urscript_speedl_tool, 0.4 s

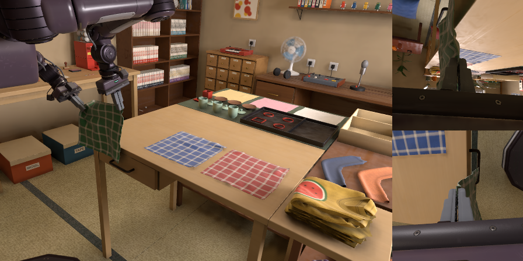R -270 359 1034, 18 97 16, -56 23 -79, 2. L -459 422 1162, 74 62 -25, 33 -1 95, 2. Base. Camera 1332, 2 39 92, 100 -6 0

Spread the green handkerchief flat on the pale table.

speedl(in_tool([-0.002, -0.041, 0.072, -0.03, 0.00, 0.00]), a=5) # right
rq_move(254) # right
speedl(in_tool([0.033, 0.025, 0.037, 0.03, 0.13, -0.61]), a=5) # left
rq_move(255) # left
set_base([0.000, 0.000, 0.000])
